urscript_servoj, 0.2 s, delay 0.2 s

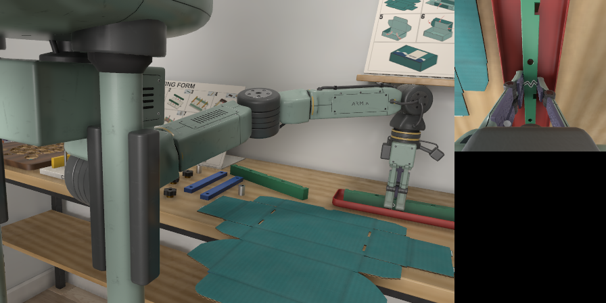R joints 12 104 95 49 -104 -96 -152, 767 -398 881, 0 0 -100, 100 3 0, 24. Torso joints 577. Base. Camera -203 -413 1173, 87 43 -22, 46 -89 6
servoj([0.2025, 1.8233, 1.6601, 0.8494, -1.8198, -1.6716, -2.6526])
rq_move(204)
set_torso([0.577])
set_base([0.000, 0.000, 0.0000])

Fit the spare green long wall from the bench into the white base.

servoj([0.2011, 1.8221, 1.6598, 0.8514, -1.8195, -1.6699, -2.6502])
rq_move(165)
set_base([0.000, 0.000, 0.0001])
